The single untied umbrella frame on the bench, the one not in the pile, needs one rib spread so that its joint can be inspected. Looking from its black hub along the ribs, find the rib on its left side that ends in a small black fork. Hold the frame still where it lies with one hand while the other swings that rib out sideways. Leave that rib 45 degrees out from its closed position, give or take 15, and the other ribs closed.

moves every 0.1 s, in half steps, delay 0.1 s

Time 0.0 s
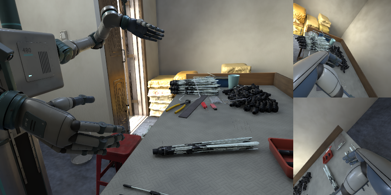C515 R477530330563520575564541435093t515490622i521603619m504605623r487605619l472601598e404438343 L513479458575532442446480418093t515510622i521397619m504395623r487394619l472398598e421481537

hold
Rm500499500
Ri498500500m500485501r500493502l500498501
Ri496500500m500461494r500464501l501481507
Ri495500500m501442477r501441485l504457503
Rm502447465r503437465l509439482
Rm502468470r505459461l509450468
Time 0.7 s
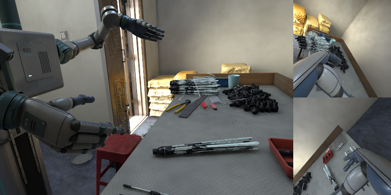C515 R477530331563520575564541435075t515490622i517603619m505558612r487560616l473573605e404438343 L513479458575532442446480418093t515510622i521397619m504395623r487394619l472398598e421481537

Ri499500500r503483470
Rm501497493r501497490l503492483
Rr500499497l502498494
Rr500499497 Lt507496501i500497499m500499500
Rr500499496l501499498 Lt534477501i501491496m500490498r500496499
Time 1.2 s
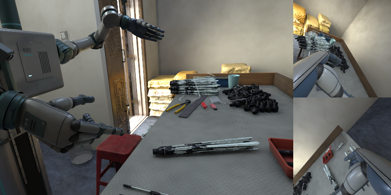C515 R477530331563520575564541435065t515490622i516603619m506537587r491532582l482533572e404438343 L513479458575532442446480418093t515510622i521397619m504395623r487394619l472398598e421481537

Rr500499498 Lt556447489i503477487m500481494r498486493l497496497
Rr500500498 Lt553421470i505470479m500465482r497476485l494491493
Lt518411454i505473478m501469481r496470477l491485487
Lt487431460r497477480l491485485
Lt480464479i501497497m500490491r498492492l495494493
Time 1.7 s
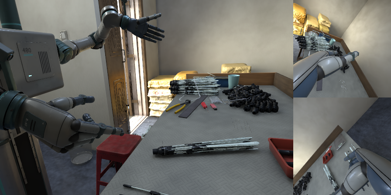C515 R477530331562520575564541435065t515490622i516603619m506537587r491531579l482532570e404438343 L513479458575532442446480418045t579421588i526364597m504359606r484367602l465387590e421481537

Lt488490496i500501501m500496496r499498497l498498498
Lt493502507i501508508m500516512r500507507l499502502
Lt490511514i502515513m500572521r503551523l502521515
Lt482517516i502520516m501609489r507597503l511562515
Lt476518511i501519513m501597460r508599474l518581490
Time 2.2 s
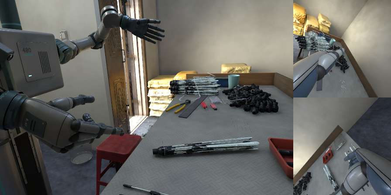C515 R477530331563520575564541435065t515490622i516603619m506537587r491532579l482532570e404438343 L513479458575532442446480418007t554406587i528372605m504394623r484387614l462393594e421481537

Lt481510504r507565451l516568469
Lt491506502r504524462l512533468
Lt497503501i500504502m500503491
Rt500501500i500499500 Lt500503501m500500496r500502493l502502494
R502502504506502504500t500512500i499489503 L502506498502504500500t500502501m500500498
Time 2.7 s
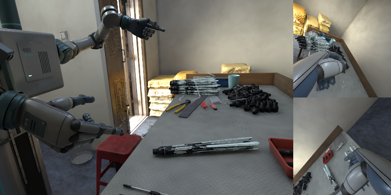C515 R477530331563520575564541435065t515490622i516603619m506537587r491532579l482532570e404438343 L513479458575532442446480418000t533420594i529388615m505471576r492474571l480471570e421481537

R502506508514504508500 L506518492508508498500t500502500i500501500r500500498l502500497
R504510514522506511500t500511500 L508528488512512496500t500501500
R507512516528508515500t500512500i500490502 L509534484514516496500l501500498
R507514518531510517500t500511500i500489502 L509536484516518495500l501500498
R505514520531510517500t500510500i500489501 L509536484516518495500
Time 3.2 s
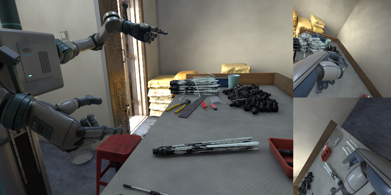C515 R479532334565513575556559442042t515506622i515589622m506537587r491532579l482532570e404438342 L515485455570536438437489423000t533422595i529390616m505471574r492474568l481472567e421483537

R505514520531510519500t500507500i500495501 L509538484516518495500l501500498
R507512520531510519500t500499500i500495500e504502502 L511536484516518493500
R507512518531510517500t501513498i502481499m500498497r500499496l501500498e504502502 L511536484516518493500
R505514520531510517500t500499500i500499500m500499500r500500499l500501500 L509536484516518495500l501500499
R505514520529512519500t500501500 L509538482516518495500
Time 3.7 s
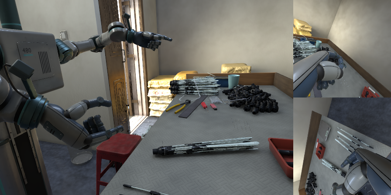C515 R480536339571502571539582458021t515517622i516572623m507536586r491531577l482532569e405439341 L517495451561543433425504434000t533422595i529390616m505471574r492474568l481472565e421485537

R505514520529512519500m500501502 L509536482516518495500
R507514522529512519500l500500501 L509538484516518495500
R507514520529512519500 L509536484516518495500
R505514520529512519500 L509536482516518495500
R505514522529512519500 L511536482516518495500
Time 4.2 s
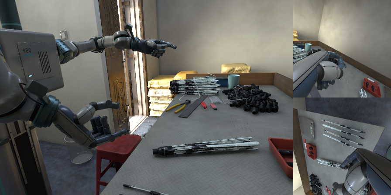C515 R482539344578498562519596480028t515515622i515580623m507536587r491532578l482532570e405440339 L520506446551552431415516449000t533422595i529390616m505471574r492474568l481472565e423486536

R505514520527514519500e508502502 L511536484516516495500
R507514520527514521500 L509536482516518493500
R507516522527514521500 L509538484516518493500
R507514522527514519500 L509536482516518495500
R505514520527516521500 L511536482516518495500
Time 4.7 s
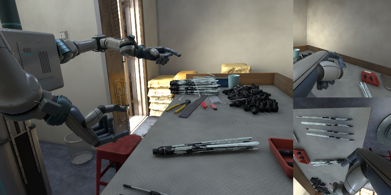C515 R484543350586499550499600504028t515515622i515580623m507536587r491532578l482532570e406441339 L522516441542560432409527467000t533422595i529390616m505471574r492474568l481472565e427485534

R505514522527514521500 L511536482516516495500
R505514522527514521500 L509536482516516495500
R507514520527516519500 L509534482514518496500
R507516522527516521500e510508500 L509536482516518495500
R507516522525516521500 L509536482516518495500
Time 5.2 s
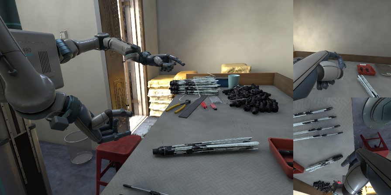C515 R485547355593505537483594531028t515515622i515580623m507536587r491532578l482532570e407443336 L525526436534568435407534487000t533422595i529390616m505471574r492474568l481472565e433483530

R507514522525516521500 L509538482516518495500
R507514520525516521500 L511536482516518495500
R507514520525516521500 L511536482516516495500
R507516520525516521500 L509536482516516493500
R507516522523516523500 L509536482516518493500
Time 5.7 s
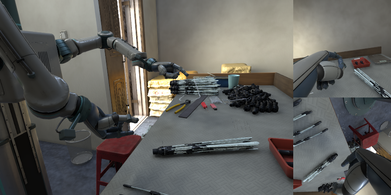C515 R487552360595517525471579555028t515515622i515580623m507536587r491532578l482532570e410446336 L528537431527577442408538508000t533422595i529390616m505471574r492474568l481472565e439482524

R507516522523516523500e516508505 L509536482516518495500
R507516522523518521500 L509536482516516495500
R507516522523518521500 L509536482516516495500
R507516520525518523500 L509536480516518495500
R509516520525518523500 L509536480516518495500
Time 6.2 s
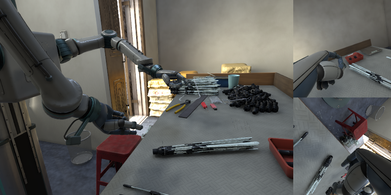C515 R489557366593533515468558575028t515515622i515580623m507536587r491532578l482532570e413449336 L530547426521584450413539529000t533422595i529390616m505471574r492474568l481472565e446482517

R509516520523518523500 L509536482516518495500
R509516522521518523500 L509536482516518495500
R509518522523518523500e518514507 L509536480516518493500
R509518520523518523500 L509538480516518493500
R509518520521518523500 L509538480516516495500
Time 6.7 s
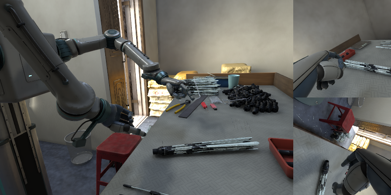C515 R491562371586551509472533590028t515515622i515580623m507536587r491532578l482532570e417453336 L532557421517590460422537550000t533422595i529390616m505471574r492474568l481472565e453483509

R509516520521518523500 L509536480516516495500
R509518520523518523500 L509536480516518495500
R511518520521520523500 L509538482518518495500
R509520520521520523500 L509536482516516493500
R509520520521518523500 L509536480516516493500
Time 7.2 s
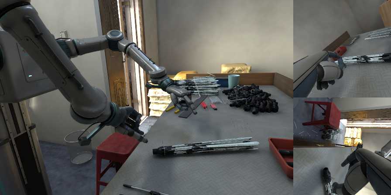C515 R493568377574568506484509598028t515515622i515580623m507536587r491532578l482532570e422458337 L535568416515595472433531567000t533422595i529390616m505471574r492474568l481472565e458486498

R509516518517516519500 L507532484514516496500
R506512514512512514500 L504524488510512498500
R502508508508508508500 L502512492506506498500
hold
L500500500
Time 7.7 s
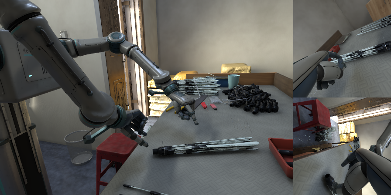C515 R494572381564576507496495600028t515515622i515580623m507536587r491532578l482532570e425462337 L537574412516597480441526577000t533422595i529390616m505471574r492474568l481472565e461489490

hold
hold
hold
R508512500t500504500i500497500 L504504498
R518524501e518520511 L506510494
R524534501500502500500 L508516492
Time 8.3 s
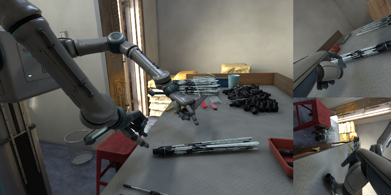C515 R495574380564576507496495600026t515517622i515579623m507536587r491532578l482532570e426463337 L537575412516597480441526576000t533422595i529390616m505471574r492474568l481472565e461489490

R526538501i500498500 L510516492500502500500
R528538503500502500500t500505499i500494500m500499498r500499499l501500500 L510518490
R526536503t499500500i500499500m500500499r500499500l501500501 L510516490
R520530501t500499500 L510516492
R514520500t500503500i500493499m500500501 L510516492
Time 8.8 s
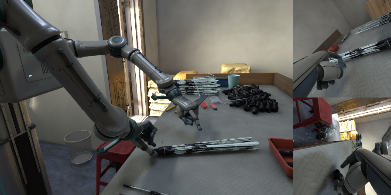C515 R502583381564576506497495600019t515521622i515574623m507536586r491531578l482532570e432473340 L540579410516597480441526577000t533422595i529390616m505471574r492474568l481472565e462494486

R508510500i500493500r500500499 L510516490
Ri500495500 L508516492500502500500
Rt500504500i500498500 L506512492
Rt500504500i500495499 L506508496
Ri500494499 L504504498
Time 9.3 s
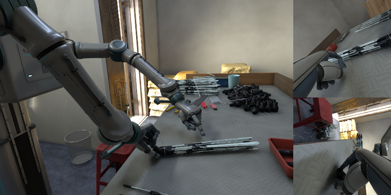C515 R504585381564576506497495600012t515525622i515568623m507536587r491531578l482532571e433476341 L542583408515597479442526577000t533422595i529390616m505471574r492474568l481472565e463500482

Rt500504500i500497500
Rt500504500i500501500 L500500500
Rt500504500i500501500
Rt499504500i500498500
Rt499505500
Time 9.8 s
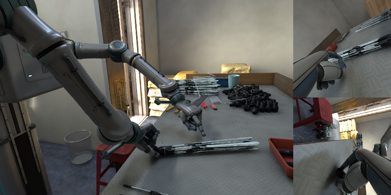C515 R504585381564576506497495600006t516530622i515565623m507536587r491531578l482532571e433476340 L542584407515597479442526577000t533422595i529390616m505471574r492474568l481472565e463500481

Ri500499500 L500502498
Rt500505499i500498500m500500499 L502512488
Rt502512495i502489497m500499496r500499496l501500497 L503520476
Rt502517493i503482496m500498496l502499496 L503518474
Rm500498496r500499496 L501510478
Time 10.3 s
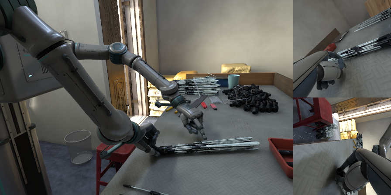C515 R504585381564576506497495600001t515534622i516564622m507536585r491531577l482532569e433476340 L543586404515597479442526577000t533422595i529390616m505471574r492474568l481472565e463503479

Rt501512496i502487497m500498496r500499496l502499496 L502502488
Rm500498496r500499496l501499496 L500504494
Rt501513495m500499496r500499496l501499496 L500510498
Rm500499496r500499496l501499496 L500514500
Rm500499496r500499496l501500497 L500512500
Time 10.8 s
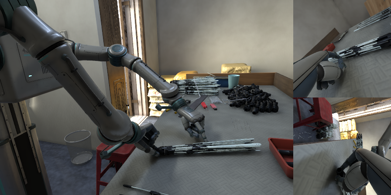C515 R504585381564576506497495600000t516533622i516563622m507533579r492529572l484530563e433476340 L543588402515597479442526577000t533422595i529389615m505471574r492474568l481472565e463505475

Rt501517494i502485496m500499496r500499496 L500512502
Rt500514495i501489497m500499496r500499496l500500498
Rm500499496r500499496l500500498
Rt501513495i502488497m500500497r500500496 L500508500
Rm500500497l500501499 Li499504502
Li499505502
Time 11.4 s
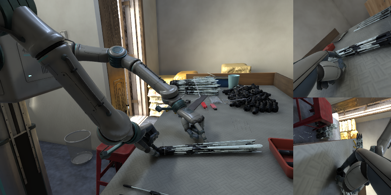C515 R504585381564576506497495600000t516534621i516563622m507532572r492528566l483530558e433476340 L543589402516596478442527577000t533422595i530387614m505471574r492474568l481472565e463507476

Rt501514495i502486497m500501498r500500497 L500504502i499505503
Rt501517493i502482495 L500500502i499506503
Rt501515495i502484496l501500500 L498500510i499507503
Rt501512496i502487497m500500499r500501498 L497500518i499504502
L495502524i499504502
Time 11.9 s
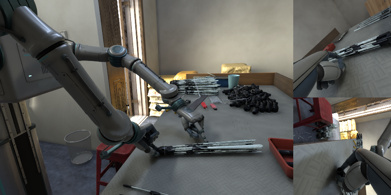C515 R504585381564576506497495600000t516534621i516563622m507533570r492528565l483531557e433476341 L543589403516596479442527577000t533422595i529389616m505471574r492474568l481472565e463506477

L495502524i500504502
L495502524i500506502
L495502522i500507502
L495498516
L496492508i501503501
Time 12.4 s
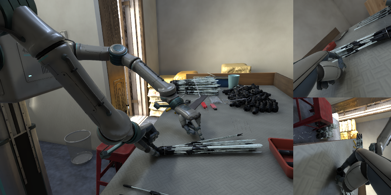C515 R504585381564576506497495600000t516534621i516563622m507532570r492529564l483531556e433476341 L541588409516596479442526577000t533422595i528392617m505471574r492474568l481472565e462505483

L500484500i501501500
L504478492
L505480480i500497499
L507490472i500496499
L505496480
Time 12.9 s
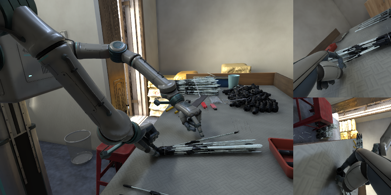C515 R504585381564576506497495600000t516533621i516563622m507532570r492529564l483531556e433476340 L542584407515597479442526577000t533422595i529393617m505471574r492474568l481472565e463501482

L502500492i500498499
hold
hold
L502512496
L504524492
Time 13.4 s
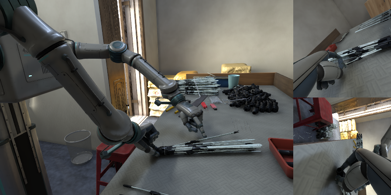C515 R504585381564576506497495600000t516533621i516563622m507532569r492529564l483531556e433476341 L542584405515597479442526577000t533422595i529390615m505471574r492474568l481472565e463501479

L502528496
L500524502
L498514510
L497506518
L493502528
